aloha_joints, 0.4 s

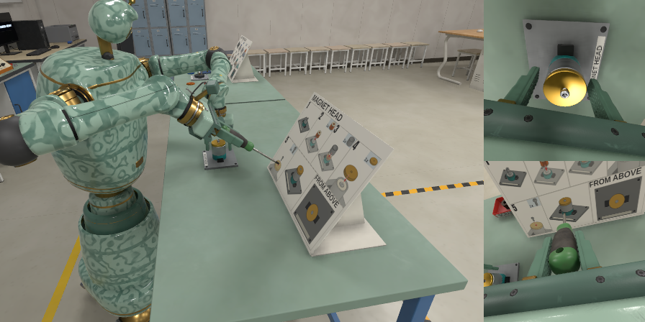R joints 126 70 -100 117 -116 56 -160, 596 -257 220, 70 35 -62, 39 -92 -9, 32. L joints 114 16 -103 101 126 -95 30, 473 25 52, 0 1 -100, -99 -15 0, 72. Torso joints 212. Base. Camera 739 -954 540, -16 86 -48, 99 17 -2
[1.984, 0.282, -1.791, 1.766, 2.197, -1.652, 0.528, 0.65, 2.196, 1.213, -1.745, 2.050, -2.023, 0.977, -2.787, 0.29, 0.212, 0.000, 0.000, 0.000]

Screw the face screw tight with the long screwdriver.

[2.075, 0.347, -1.728, 1.802, 2.309, -1.685, 0.512, 0.65, 2.250, 1.110, -1.754, 2.067, -2.043, 1.127, -2.719, 0.00, 0.213, 0.000, 0.000, 0.000]
